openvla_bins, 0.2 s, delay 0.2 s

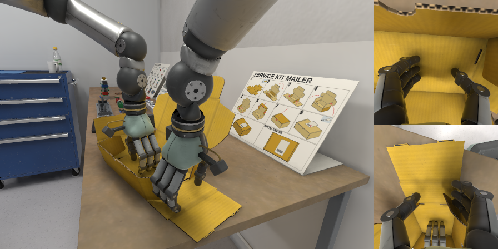R -5 139 441, -4 88 47, -73 30 -62, 64, tips 0 -42 144, 23 40 147, 0 40 147, -23 42 147. L -136 106 601, 2 95 33, -67 -23 71, 64, tips 0 41 145, 23 -39 146, 0 -40 147, -23 -40 147. Base. Camera 310, 3 -95 -31

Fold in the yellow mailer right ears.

116 124 143 124 126 134 131 128 128 128 128 128 128 128 128 128 128 127 128 128 128 128 128 128 128 138 128 128 128 128 127 128 128 128 128 128 128 128 128 128 128
